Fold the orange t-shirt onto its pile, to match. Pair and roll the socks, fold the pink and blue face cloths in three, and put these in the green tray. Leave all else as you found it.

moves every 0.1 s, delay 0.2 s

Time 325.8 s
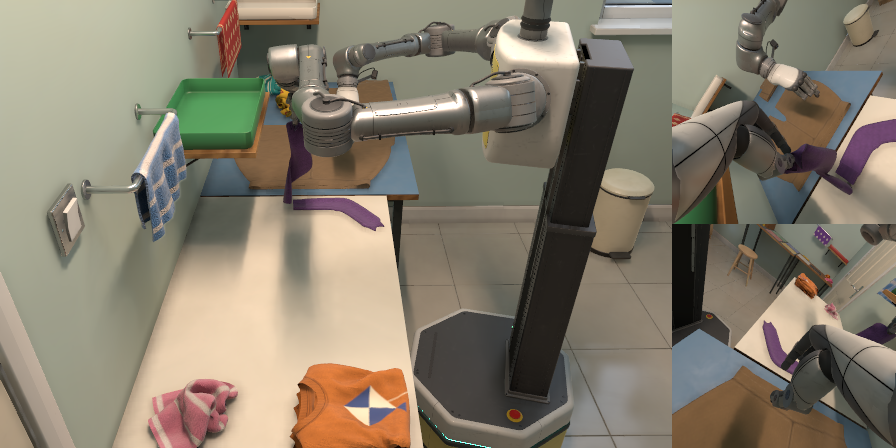C535 R518707673500600500496500400022t514524634i516578636m507547580r489543572e593652737 L477674631481598508462500407000t517457633i519442634m507451568r489453560e501627521

Lt500489496
Lt500489496
Lt500489496
Lt500489496
Lt500489496
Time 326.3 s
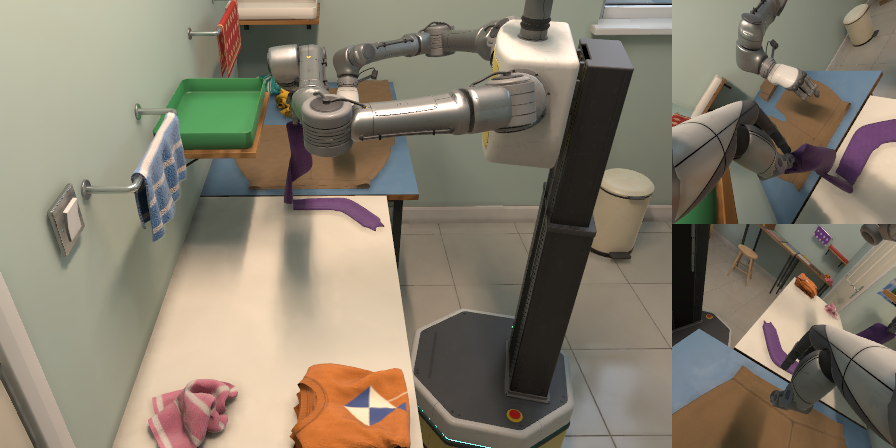C535 R518707673500600500496500400022t514524634i516578636m507547580r489543572e593652737 L477674631481598508462500407000t517457633i519442634m507451568r489453560e501627522

Lt500489496
Lt500489496
Lt500489496
Lt500489496
Lt500489496
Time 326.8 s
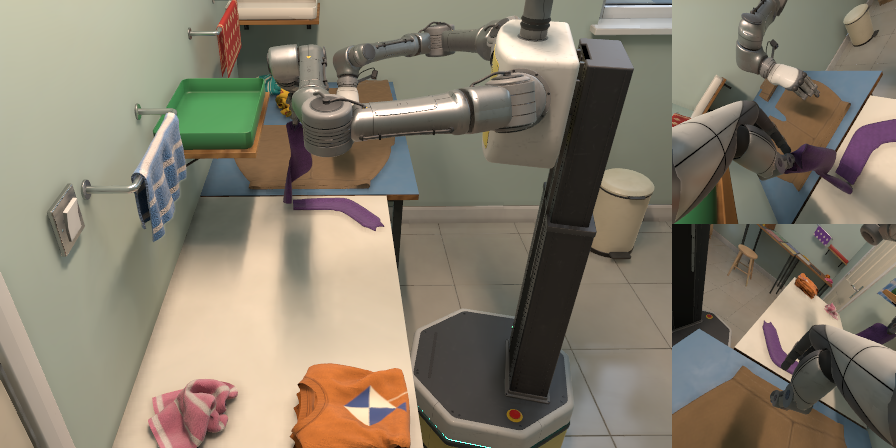C535 R518707673500600500496500400022t514524634i516578636m507547580r489543572e593652737 L477674631481598508462500407000t517457633i519442634m507451568r489453560e501627522

Lt500489496
L502501499t500489496
L504506499500499500500t500489496
L506510500500498500500t500489496
L507511500500498500500t500489496
L509511500500497500500t500489496e500503500
